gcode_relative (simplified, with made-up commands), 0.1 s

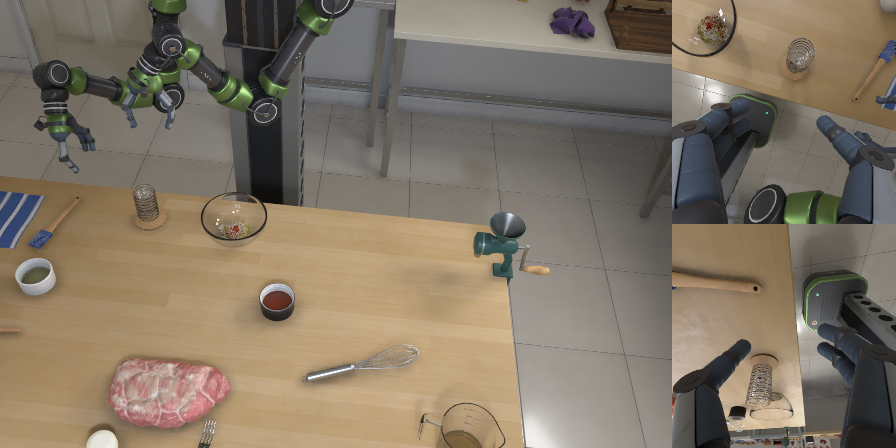R 411 -412 132, 0 26 -97, -100 0 0, 74, tips 0 -46 145, 12 44 146, -12 45 147. L 375 -203 262, 25 6 -97, 24 -97 0, 73, tips 0 46 145, 12 -45 146, -12 -45 147. Base. Camera 1695 442 1412, -67 -7 -74, -15 99 5

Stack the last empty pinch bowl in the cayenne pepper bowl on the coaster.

T1 G91 G1 X0.0 Y0.0 Z0.0 A0.0 B0.0 C0.0 S74.1
T2 G91 G1 X0.0 Y0.0 Z0.0 A0.0 B0.0 C0.0 S73.5
